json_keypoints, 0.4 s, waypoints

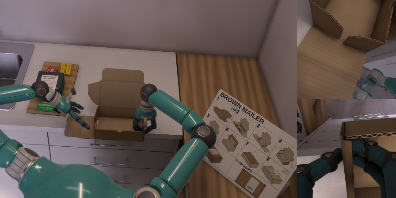R 522 -69 938, -1 0 -100, -31 95 1, 5, tips 0 -9 144, 12 13 146, -12 13 146. L 450 189 978, 27 -68 -68, -74 -60 31, 126, tips 0 84 141, 12 -81 143, -12 -81 143. Base. Camera -598 -361 2246, 70 18 -69, 33 -94 9
{"right": {"points": [523.4, -69.7, 1058.2, 526.2, -81.3, 938.1, 518.3, -57.3, 938.3], "thumb": [0.0, -9.3, 143.7], "index": [11.5, 12.7, 145.9], "middle": [-11.5, 13.2, 145.8]}, "left": {"points": [417.3, 270.9, 1059.9, 395.7, 145.5, 1000.4, 503.6, 233.3, 955.6], "thumb": [0.0, 83.5, 141.0], "index": [11.5, -81.4, 142.7], "middle": [-11.5, -80.7, 142.6]}, "base": [0.0, 0.0, 0.000]}

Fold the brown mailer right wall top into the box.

{"right": {"points": [523.4, -69.7, 1058.0, 525.5, -78.8, 938.0, 519.2, -59.9, 938.1], "thumb": [0.0, -3.4, 141.7], "index": [11.5, 8.0, 144.0], "middle": [-11.5, 9.2, 144.8]}, "left": {"points": [417.1, 224.0, 1108.4, 428.0, 101.7, 1040.2, 475.7, 226.3, 980.7], "thumb": [0.0, 82.3, 141.7], "index": [11.5, -81.6, 142.7], "middle": [-11.5, -81.7, 142.1]}}
